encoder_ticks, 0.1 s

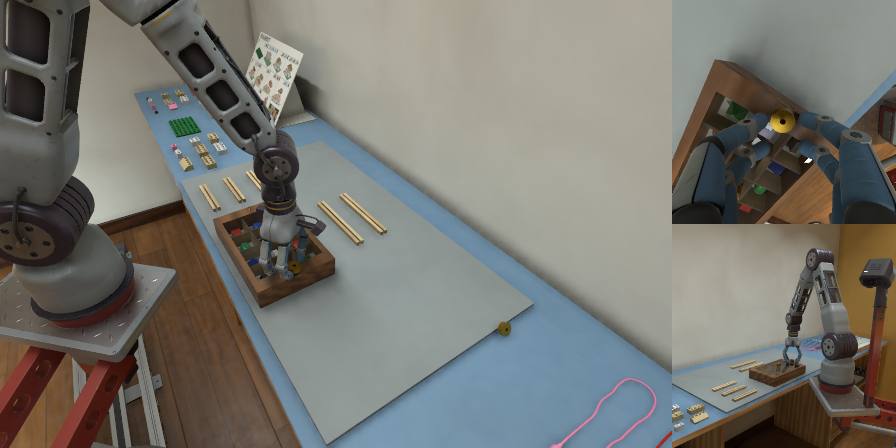R joints 68 20 132 0 28 123, 449 -362 842, 0 1 -100, -98 19 1, 34, tips 18 -25 147, 18 25 147, -18 25 146, -18 -25 147. Torso joints 345. Base. Camera -75 -573 1402, 76 15 -63, 19 -98 0
2823,2280,3554,2049,2366,3446,34,18,-25,147,18,25,147,-18,25,146,-18,-25,147,345,0,0,2048

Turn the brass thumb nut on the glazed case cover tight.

2837,2277,3559,2047,2361,3104,34,18,-25,147,18,25,146,-18,25,146,-18,-24,147,345,0,0,2048
